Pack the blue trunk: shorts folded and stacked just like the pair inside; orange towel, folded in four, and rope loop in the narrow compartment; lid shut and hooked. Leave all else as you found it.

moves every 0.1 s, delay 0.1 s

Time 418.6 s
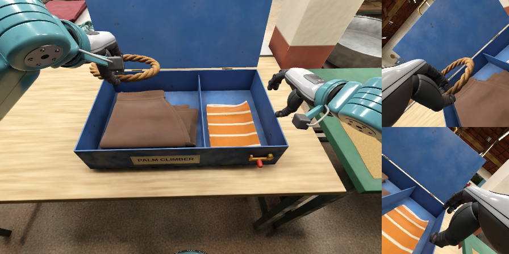C552 R554586339487592536493463593060t515509624i521584625m504584625e620574259 L457569341500598521499521402010t516466623i522441625m504442625e398567291 E500552

B496450500
B497455500
L499499500501500500500 B497459500
B497463500
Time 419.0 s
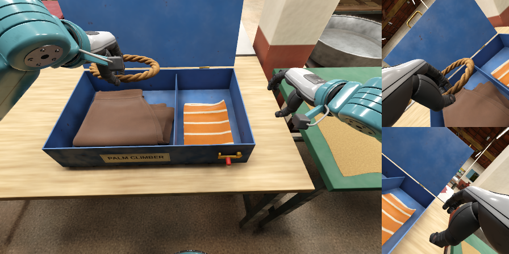C552 R554586339487592536493463593060t515509624i521584625m504584625e617574259 L457568341500598521499521402010t516466623i522441625m504442625e396567291 E500552

B497468500
B498473499
B499478499
B499482500
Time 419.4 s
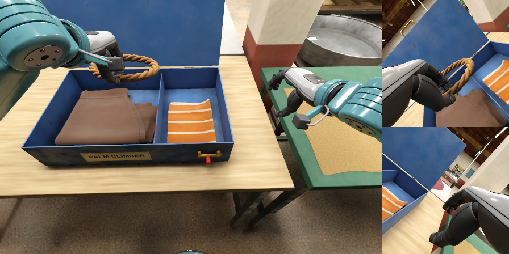C552 R554586339487592536493463593060t515509624i521584625m504584625e619574259 L457568341500598521499521402010t516466623i522441625m504442625e397567291 E500552

B499488500
B499493500
hold
hold
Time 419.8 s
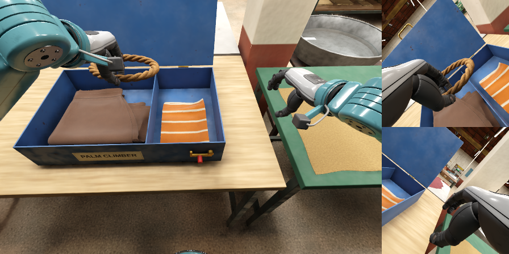C552 R554586339487592536493463593060t515509624i521584625m504584625e620574259 L457568341500598521499521402010t516466623i522441625m504442625e398567291 E500552

hold
hold
hold
L504500501
L509501503
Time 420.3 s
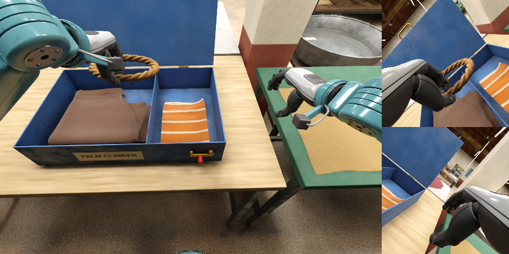C552 R554586339487592536493463593060t515509624i521584625m504584625e620574259 L457568341500598521499521402010t516466623i522441625m504442625e398567291 E500552

L516503504
L520505506t500483494
L524506507501500500500
L526508507
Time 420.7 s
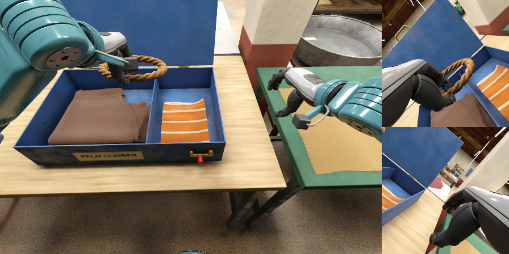C552 R554586339487592536493463593060t515509624i521584625m504584625e620574259 L463570342500598521499521402010t516466623i522441625m504442625e403568293 E500552

L526510507
L525511507
L523512507501499500500
L521513507
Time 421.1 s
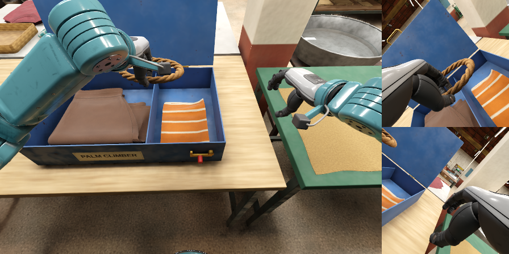C552 R554586339487592536493463593060t515509624i521584625m504584625e620574259 L474574345500598521499521402010t516466623i522441625m504442625e412569297 E500552

L519514506
L518514505
L517515505501500499500
L515515505
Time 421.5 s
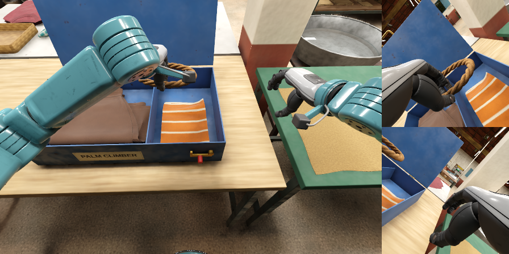C552 R554586339487592536493463593060t515509624i521584625m504584625e620574259 L482580348500598522500522402010t516466623i522442625m504442625e419572298 E500552

L512516505
L511517504e506504499
L510518504e505504499
L509520504
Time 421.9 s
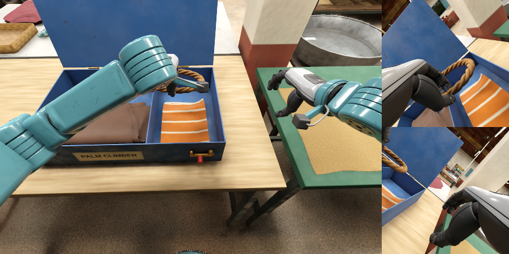C552 R554586339487592536493463593060t515509624i521584625m504584625e620574259 L488587350500598522500522402010t516466623i522442625m504442625e423575298 E500552

L508523504501499500500
L508524503
L507525503
L505526503
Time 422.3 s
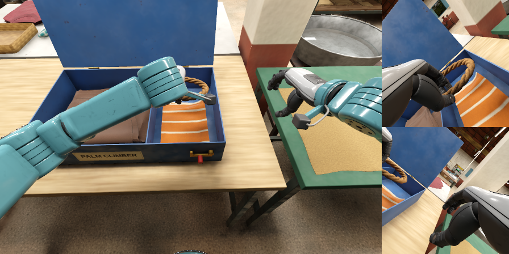C552 R554586339487592536493463593060t515509624i521584625m504584625e620574259 L491596352500597523501523403010t516466623i522442625m504442625e425578296 E500552

L504526502
L503525501500500500500
L502525500e500507495
L501525500499500500500
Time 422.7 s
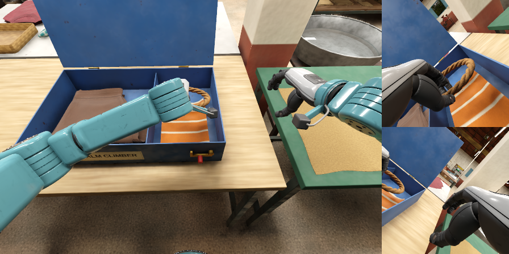C552 R554586339487592536493463593060t515509624i521584625m504584625e620574259 L493607353499597523501523403010t516466623i522442625m504442625e426583294 E500552

L500525500
L500524500499500500500
L500522500499500500500
L501519500499500499500
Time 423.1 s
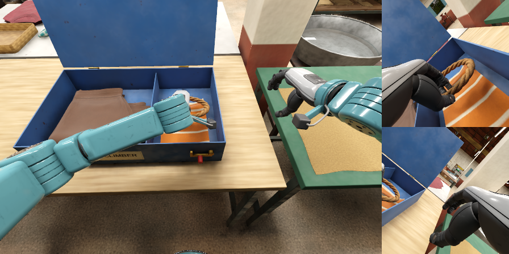C552 R554586339487592536493463593060t515509624i521584625m504584625e620574259 L493618353499598521501521402010t516466623i522442625m504442625e426586291 E500552

L500515500499500499500
L500510500
L500504501
L500501500
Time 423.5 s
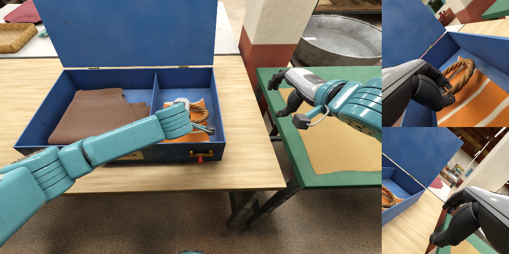C552 R554586339487592536493463593060t515509624i521584625m504584625e620574259 L493624353500598519502519402010t516466623i522442625m504442625e426588289 E500552

L500500500
hold
Li498515493
L500500500
L500501500
L500503500
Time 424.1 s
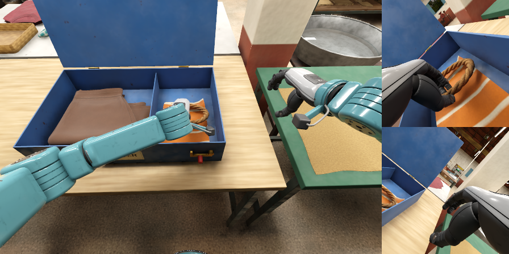C552 R554586339487592536493463593060t515509624i521584625m504584625e620574259 L494625353500598519501519402010t515466623i520442625m504442625e427588289 E500552

L500504500
L500505500
L500506499
L500506499
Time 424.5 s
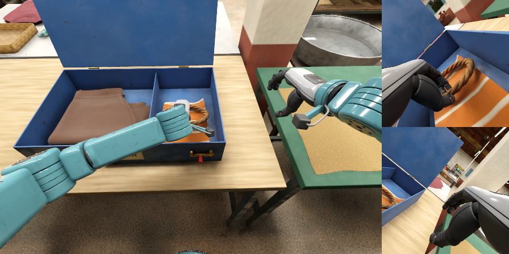C552 R554586339487592536493463593060t515509624i521584625m504584625e620574259 L493627353500598519502519402010t515466623i520442624m504442625e427589289 E500552

L500505500
L500504501
L500503500
L500502500
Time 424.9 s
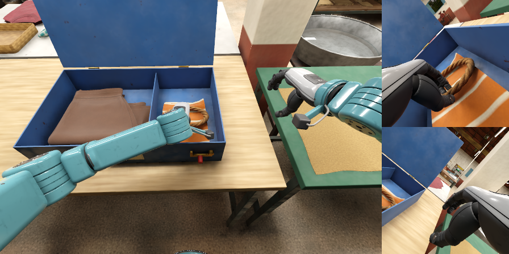C552 R554586339487592536493463593060t515509624i521584625m504584625e620574259 L494629353500598519501519402010t515466623i520442624m504442624e427590288 E500552

hold
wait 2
L500500500t501491497i500508497m501504498
L500501500t500501500i500500501m500501500
Li500499500m500499500
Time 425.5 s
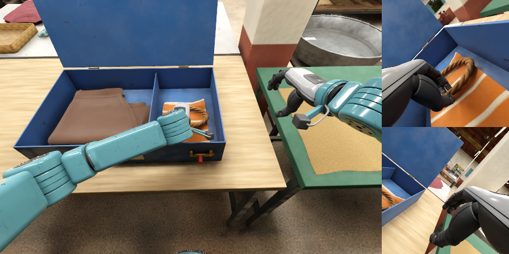C552 R554586339487592536493463593060t515509624i521584625m504584625e620574259 L494630353500598519501519402010t515467623i520442624m504442625e427590288 E500552

L500501500t500501500i500499500m500498500
L500501500t500501500i500498499m500498500
L500502499t500502500i500498500m500497500
Lt500509500i500491500m500490500e500497502
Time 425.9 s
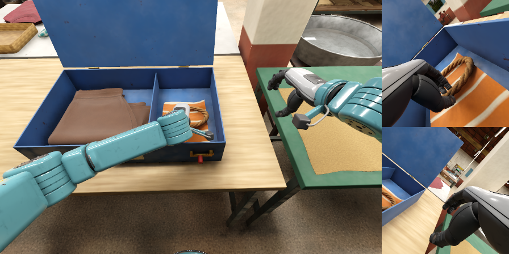C552 R554586339487592536493463593060t515509624i521584625m504584625e620574259 L493630353500598519502519402014t515469624i520439625m504440625e427590288 E500552

L500501500t500513500i500487500m500486500
Lt500510500i501489500
Lt500505501
Li501497501
